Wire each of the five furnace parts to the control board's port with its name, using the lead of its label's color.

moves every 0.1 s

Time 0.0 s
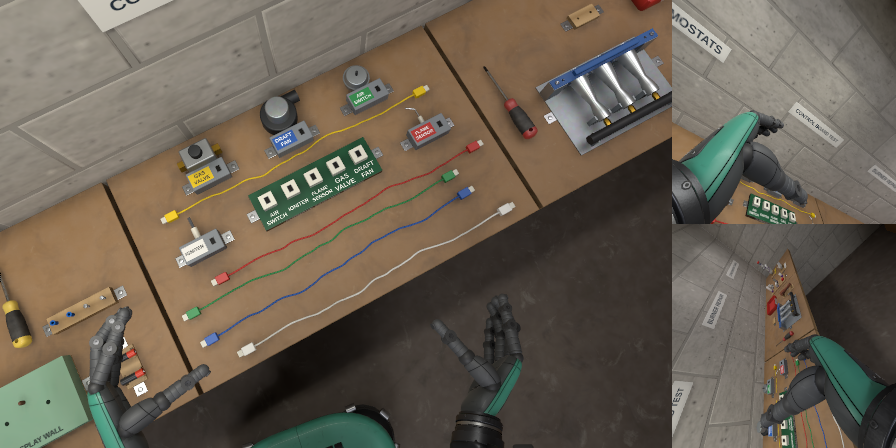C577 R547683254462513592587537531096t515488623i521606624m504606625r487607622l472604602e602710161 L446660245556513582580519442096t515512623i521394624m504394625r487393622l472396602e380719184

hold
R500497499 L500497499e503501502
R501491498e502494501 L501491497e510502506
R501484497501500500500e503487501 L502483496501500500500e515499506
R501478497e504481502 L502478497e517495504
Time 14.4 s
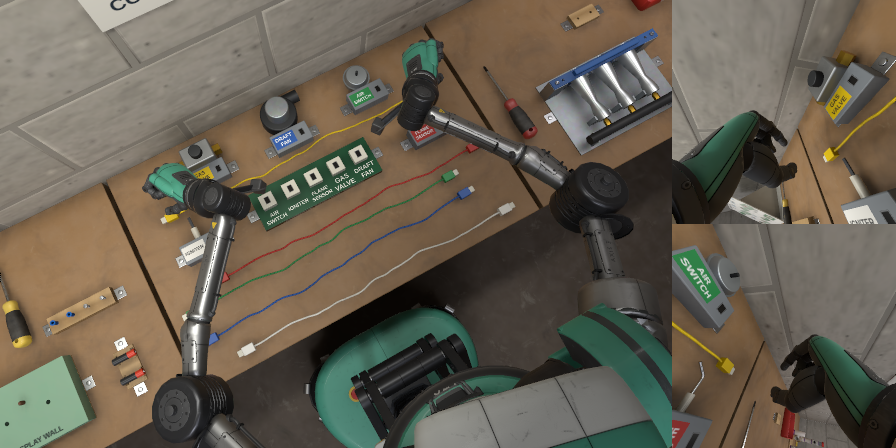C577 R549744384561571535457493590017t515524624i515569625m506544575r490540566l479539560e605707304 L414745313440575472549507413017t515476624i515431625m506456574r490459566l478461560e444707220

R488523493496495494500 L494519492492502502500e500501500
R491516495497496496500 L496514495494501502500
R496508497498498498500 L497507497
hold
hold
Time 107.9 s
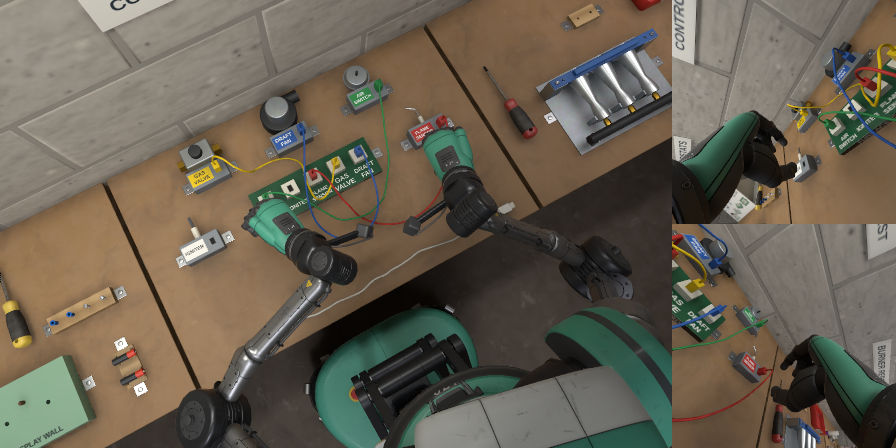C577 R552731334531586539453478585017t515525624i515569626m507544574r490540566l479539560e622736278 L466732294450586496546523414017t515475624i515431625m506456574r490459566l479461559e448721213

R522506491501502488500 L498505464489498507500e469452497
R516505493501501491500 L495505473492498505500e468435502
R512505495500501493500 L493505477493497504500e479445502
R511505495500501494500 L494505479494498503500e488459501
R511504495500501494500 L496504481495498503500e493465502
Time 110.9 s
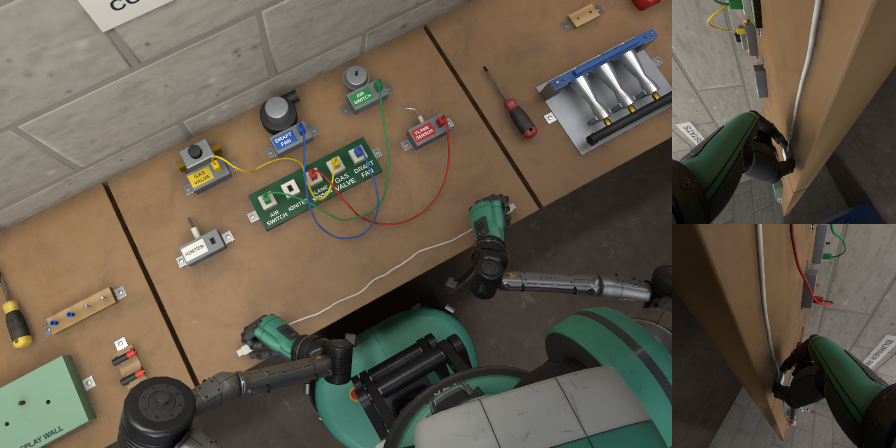C577 R589767312571560537454500589007t515530624i516561626m507544574r490540566l479539560e651725263 L456768241430561462547500412007t515468625i515437625m506456574r490459566l479461559e438685218

Ri501495498 Lt500495500i500505500
Rt500507498i501491497m500500498r500501498l500501498 Lt500497499i500503499
Rt501513496i502487495m500500497r500500497l501500497 Lt501492497i501508497m500500498r500500498l500500499
Rt501515495i502486495m500500497l501501497 Lt501487495i502513495m500500497r500500497l500500497
Rt502516495i503485495m500500497r500500497l501501497 Lt501486495m500500497
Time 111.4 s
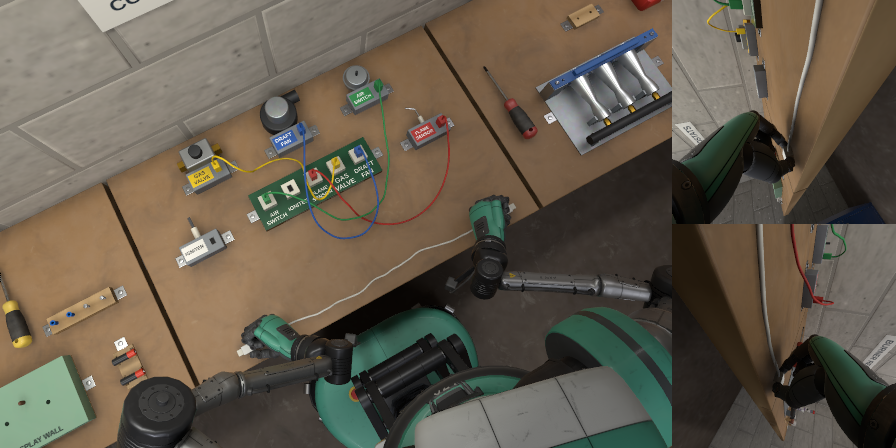C577 R590767313571560537454500589005t515531624i516559626m507544571r490540563l479540557e651725263 L456768241430561462547500412004t515467624i515439625m506456572r490459564l479461558e438685218

Rt502515496m500500497r500500497 Li502513496m500500497r500500497l501500497
Rm500500497r500500497l500500498 Lt502487496m500500497r500500497
R499496502t502515495i502484494m500500497r500500497l500500498 L499495502t502486496i502514496m500500497l501499498
R496486505 L497486506m500500497r500500497l500500498
R490475509501500500500t502516495m500500497r500501497l500501498 L495475511e497479495
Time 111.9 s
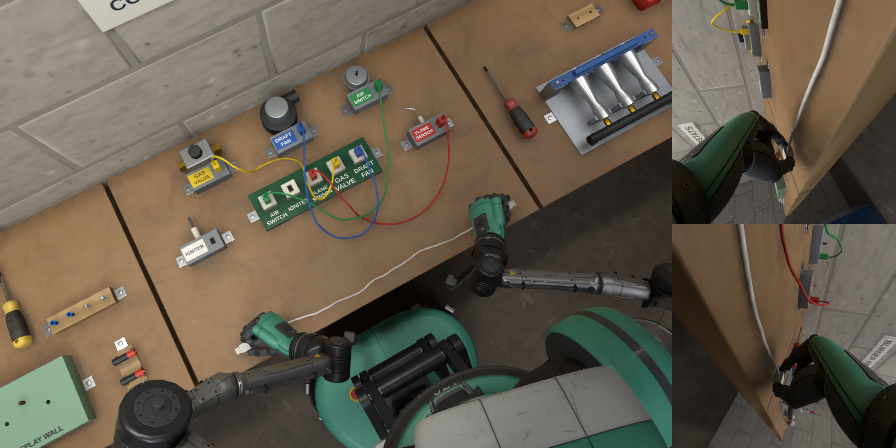C577 R588764314571560537454500589005t515531624i517559626m507544567r491540559l479540554e650725264 L455764243430561462547500412004t515466624i515439625m506456568r490460560l479460554e437683217

R482465513502500501500 L492465516501499501500t502485495m500500497r500499497l500500498
R475460514502500503500m500500497l500501498 L490460520504499500500
R468460513501500506500r499501499 L489460522506500498500i503514495m500500497r499499498l500499498
R463462511501499510500 L488463523509501495500
R458466510500499514500t503516495m500501499r499501499e461516517 L488467522511501493500e492480468
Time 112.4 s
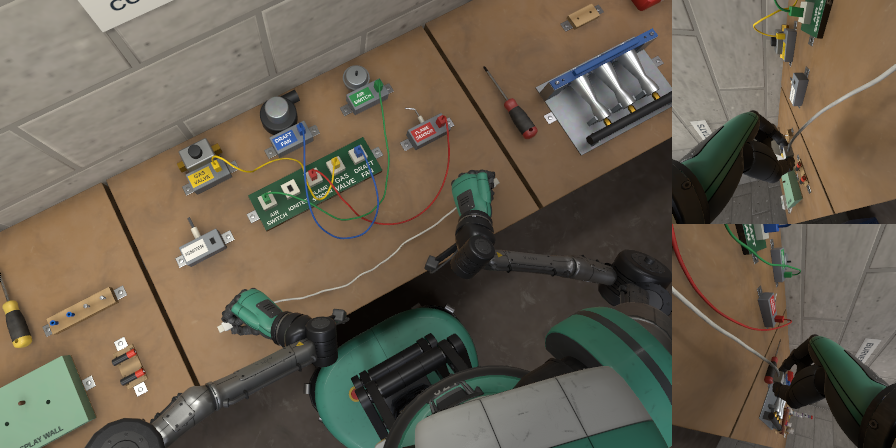C577 R572744321563567538454493588005t515531624i517559626m507544564r490542557l478541551e637733271 L450744254433568469548507412004t515466624i517439625m506456564r490459557l479459552e434670208

R455471508499499517500e458515516 L488471521513502491500m500499499r500499499l500499499e492485464
R453476506499498518500 L488476521514502489500e490499459
R453480505498497518500 L488480521514502488500e489513456
R452483504497497519500e476508507 L487484519514503487500e492518456
R453487504497496519500e464507502 L486487518514504487500
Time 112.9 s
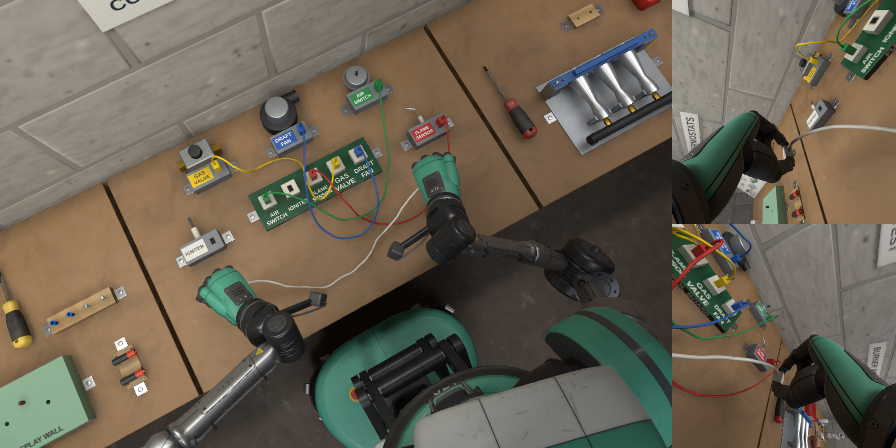C577 R546733324536586537454481587006t516531624i517559626m507545563r490542556l478542551e615739277 L444734266449586490547518414004t515466624i517439625m506455563r490458556l478459551e429671187

R454488504496496518500e464508497 L486488518514504487500
R456494503494496518500e467509497 L487494517512504485500
R456494504494496518500 L487494517511504485500
R457498504493496518500 L487497516510505484500
R458499504492495517500 L488499516510505484500
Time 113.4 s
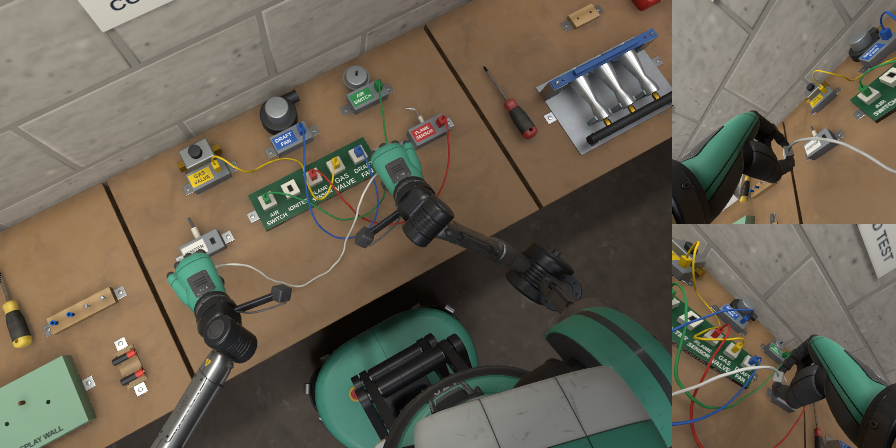C577 R520730325504596528454477586006t516531624i517559626m507545563r490542556l478542551e597742276 L438731276475596512546523414004t515466624i517439625m506455563r490458556l478459551e429675171

R460501504491495517500 L488501515509505483500
R462504504490496517500e487499499 L488503514508504483500
R464506504490496516500e496494508 L488506514506504482500
R466508505489496515500e499493511 L489508513505504482500
R469511505487496514500e499495508 L489509513505504482500
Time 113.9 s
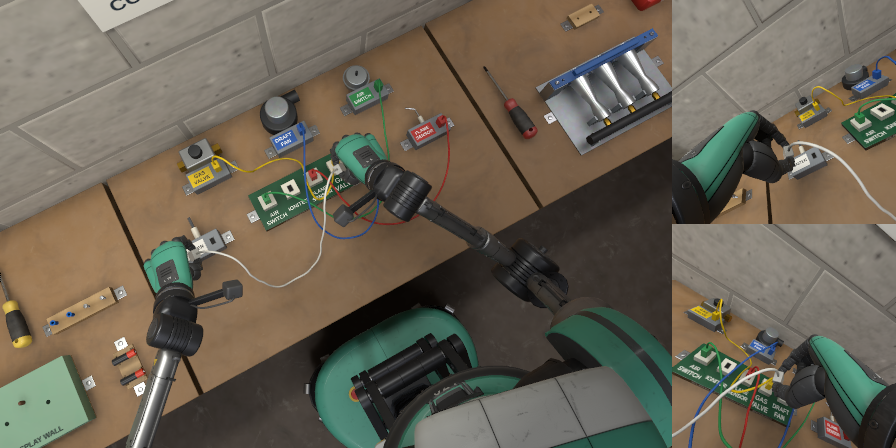C577 R499733326475597508454481587006t516531624i517559626m507545563r490542556l478542551e590740278 L433734284508597524547518413004t515466624i517439625m506455563r490458556l478459551e430678167

R472512504487497514500e500495506 L490511512505503481500
R475514504487497514500t503516495r500501499e501496504 L491513511504503481500t503486496i501514495r500499500
R477517504486498514500e503497504 L492515510503502481500
R479520504485498513500 L494518510502502481500
R481522503486499512500e500501500 L497520509502501482500t503485495
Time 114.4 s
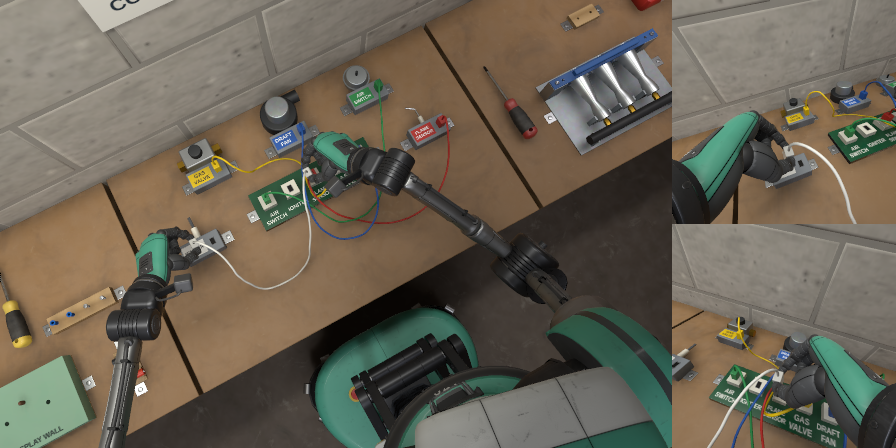C577 R485740327453586482452493588006t516531624i517559626m507545563r490543556l478542551e589738280 L430742290541587529547507412004t516467624i516439625m507455563r490457556l478459551e429678173

R482523500488499509500t500516495i502483493e501500501 L500521509501500485500
R483523498491500506500e498499501 L504521509500500490500
R484521496495500503500e497497503 L508519509499500494500
R487517495498500501500e498496504 L510516507499500497500
R492511496e498498502 L508510505
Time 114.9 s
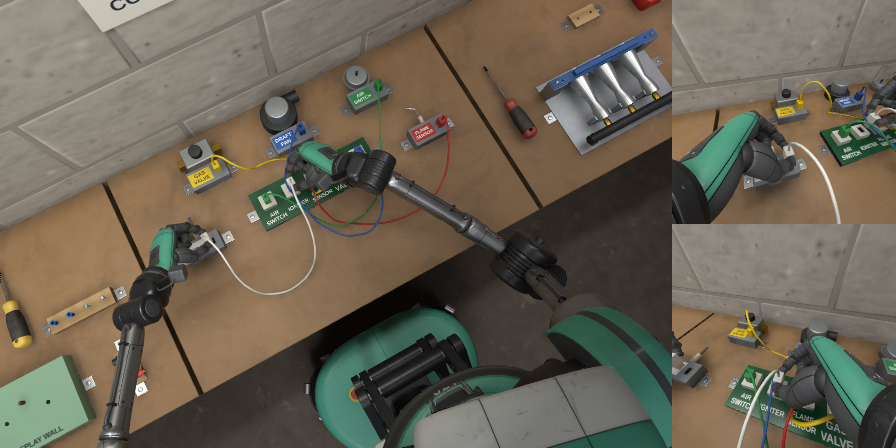C577 R476751325447580472452500588006t515531624i516559625m507545563r490543556l478542551e588737281 L434752295553580528547499412004t517466624i516439625m507455563r490457556l478459551e428683181

L505504502
R499501499 Lt501485495
hold
hold
hold
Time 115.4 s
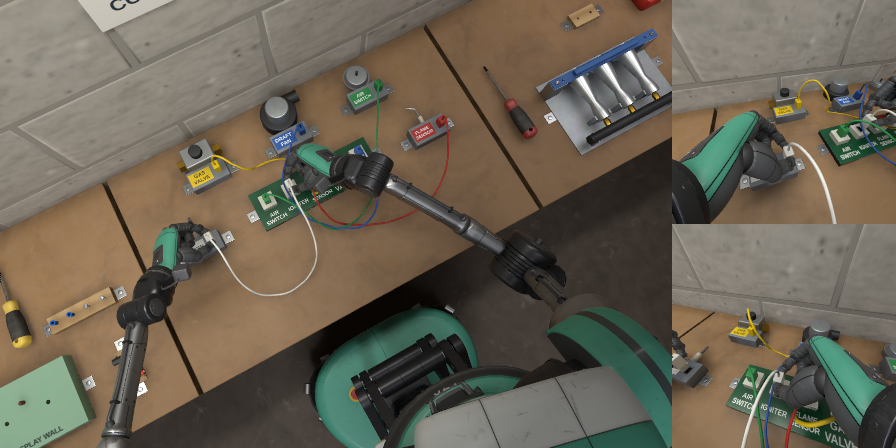C577 R475751325447580472452499588006t515531624i516559625m507545563r490543556l478542551e587737281 L434752295553580528547500412004t516466624i516439625m507455563r490457556l478459551e428683182

hold
hold
hold
R500501501499501500500 L499503500501501500500
R500503501498502500500 L498505500501502501500
R499503501 L498506499501502501500
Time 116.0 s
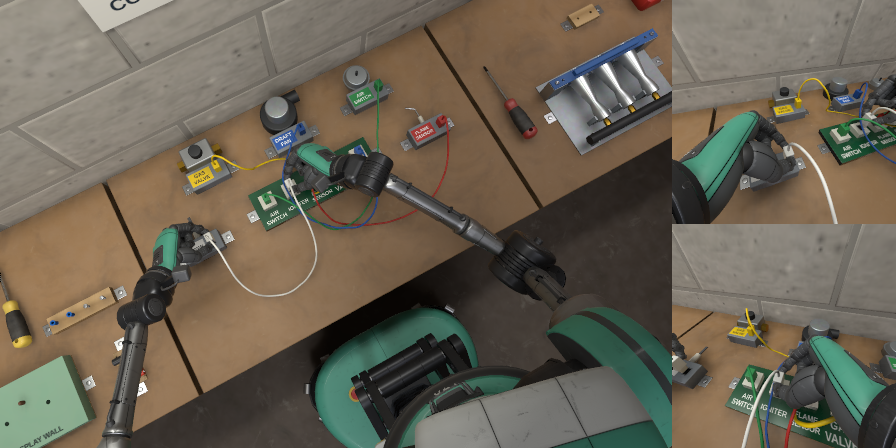C577 R475752325447580471454501589006t515531624i516559625m507545563r490543556l478542551e587737281 L434754295553580528546501411004t516466624i516439625m507455563r490457556l478459551e428684182

R500503501499501500500 L499504499
R500503501 L500503500t500486495
R500503500 L501503500
R501504500 L501504500
R501506500 L500505500
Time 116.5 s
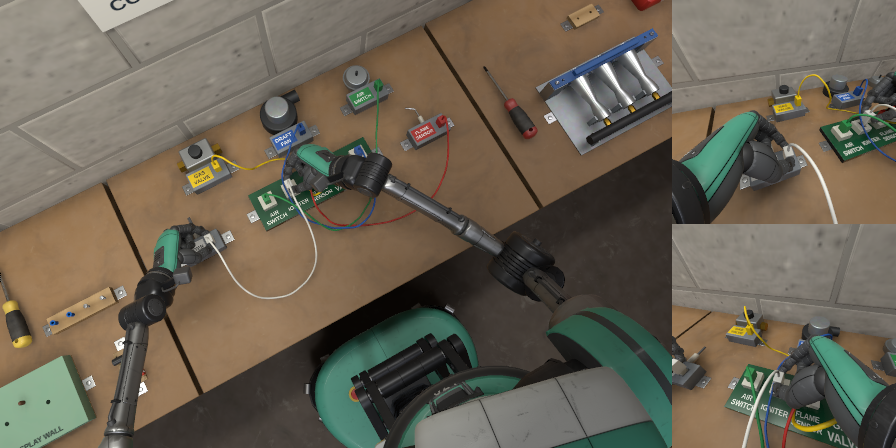C577 R475753325446579471454501589006t515531624i516559625m507545563r490543556l478542551e587738280 L434756295553580528545501411004t515467624i516439625m507455563r490457556l478459551e428685182

R501507500 L500505500
R500507500 L500506500
R500509501 L500508500
R500510501 L500508500
L500507500
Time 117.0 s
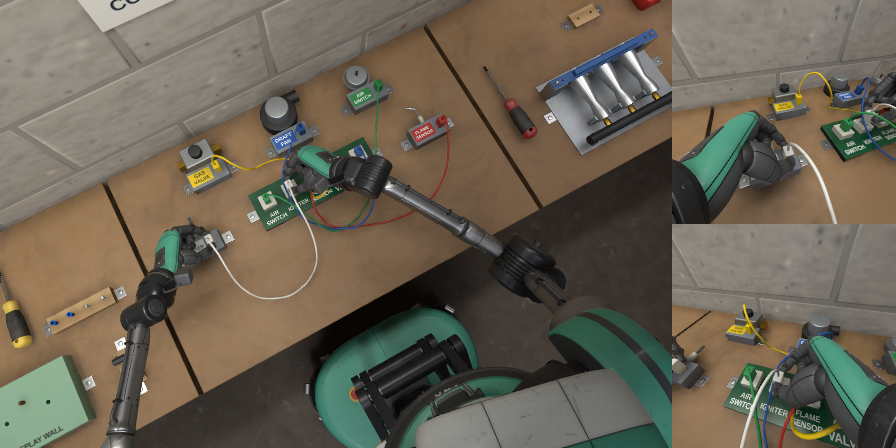C577 R475755325446579472454500589006t516531624i516558625m507545563r490543555l478541551e587738280 L433757295553580529546502411004t516466624i516439625m507455563r490457556l478459551e428686183

hold
hold
hold
R500511500500498500500t502525490i505474488r500500502
R500513500501497500500t504537482i508463479
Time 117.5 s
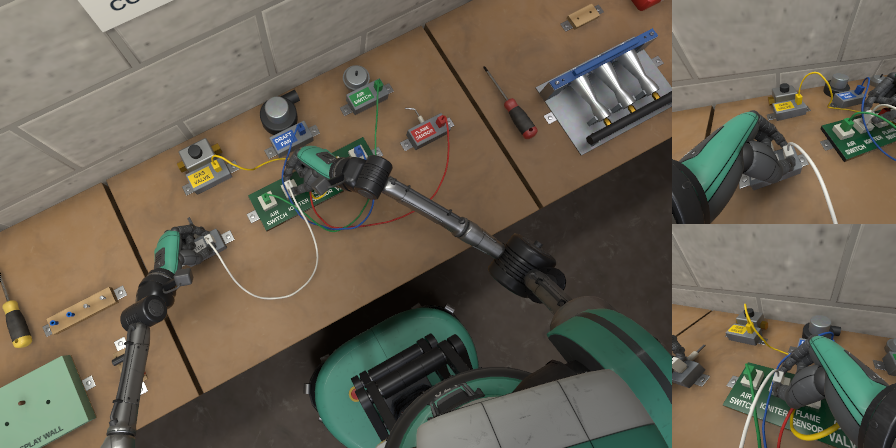C577 R475755325446579472453499588005t516532624i516558625m507545563r490542555l478541551e587738280 L433757295553580529546502411004t516466624i516439625m507455563r490457556l478459551e428687183

R500514501501497500500t504538481i508462478
R500516501500497500500r499501501
hold
R501514501t504537481
hold
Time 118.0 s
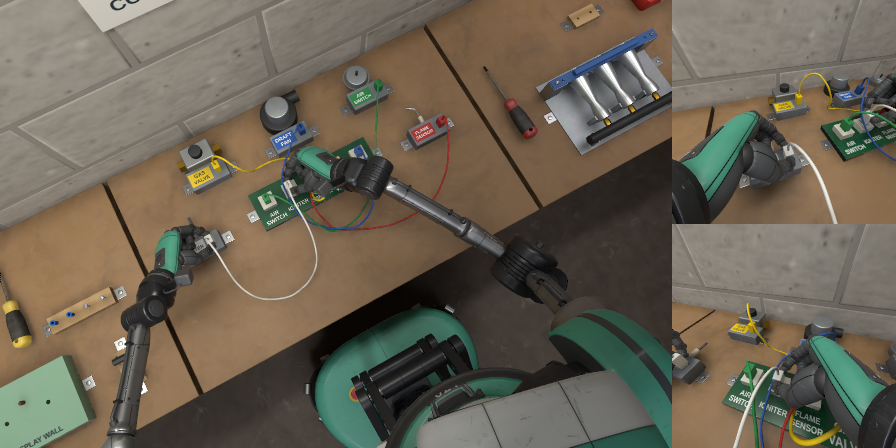C577 R475756325446579472451497587004t517533623i516559626m507545563r490543555l478541551e588738280 L433757295552580529546502411004t516466624i516439625m507455563r490457556l478459551e428687183

hold
R500509501t502534484i507464480r500500502 L500504501t499493498i501508498
R500504500t500519493i503480491m500500503r500497503l500499501 L500502500t500501500i500501500
R500502500t498501500i500500499m500497507r500498506l501498506 L500501500i500499500
R500501500t498494501i499507500m500497508r500498507l501498505 Lt500501500i500498500
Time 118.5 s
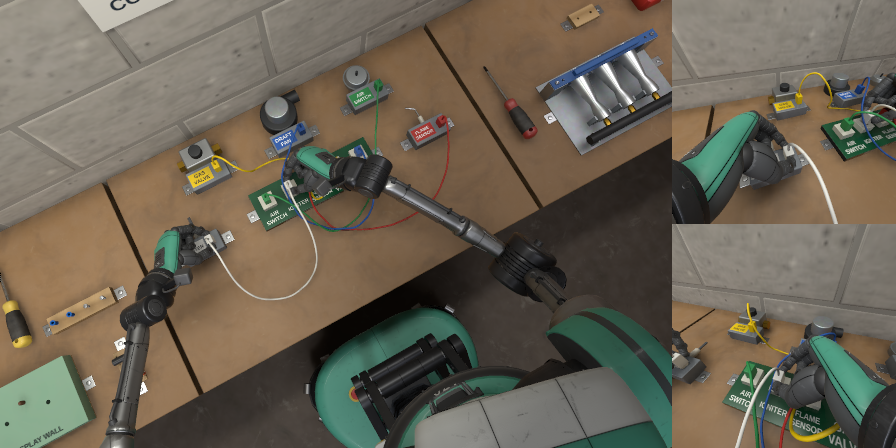C577 R475755325447580472451498587005t516532624i515561625m507543568r490540558l479540554e588738280 L433757295553580528545501411007t516468624i516437625m507455563r490457556l478459551e428686183

Rt499493501i500508500m499499507r500499507l500499504 L501500500t500502500i500498500
R500500500500500499500t499494500i499507500m499501504r500500506 L501498501499500501500t500503500i500498500
R499496500502500495500t500498500i500503500m500500502r499500506l500500502 L502493502497500505500i500498500e499484505
R498491499504500491500i499500500m500501502r499500506e494488513 L503488503495500509500m500500501e499475507
R498488499505501488500i500499500r499501506l501500502e493481518 L503486503493499512500t500502500m500501505r500500503l501502503e500476507
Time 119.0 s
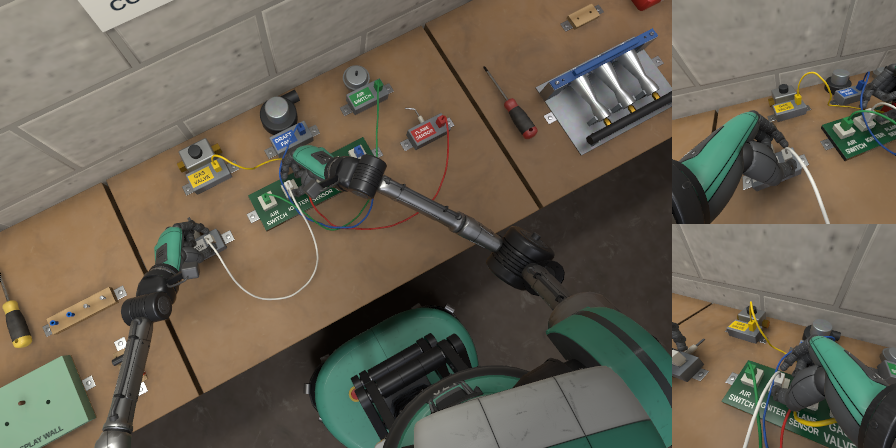C577 R474753324455586475451499587014t515526624i515568625m506543574r490539567l478539558e586736283 L434754295545586524545501411011t516471624i516434625m507455564r490457556l478459551e428681184

R498487499506501487500t500504500i500497500r500501502l501500502e490481515 L502488502493498512500t499498500i500503500m500501511r500503510l501502509e501483506
R498490498506501488500t500505500i500495500r500501499e487486509 L502492501493498511500t499496500i500505500e501491505
R498494498505501490500t500505500i500495500e487490506 L501495501494498510500i500505500e500497504
R499497499503501494500t500504500i500495500r500500498 L500497501497499506500t499496500i500505500
Rt500504500i501495500 Li500505500
